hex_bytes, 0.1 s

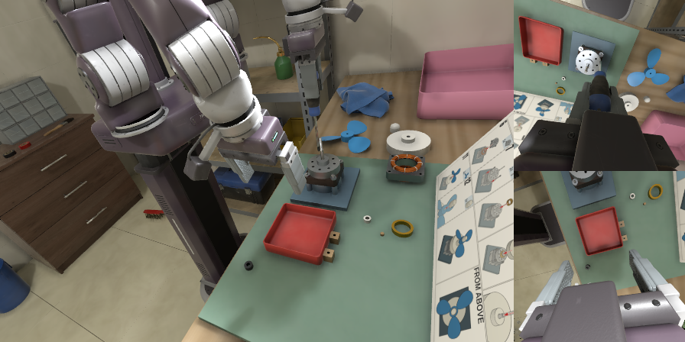R -44 283 371, 14 97 21, 84 -1 -54, 94. L 70 231 588, 1 100 0, 38 0 92, 29. Base. Camera 497, -14 57 81, 97 24 0

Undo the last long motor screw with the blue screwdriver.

8008008008008008000008177FF80080080E893FEC800800800
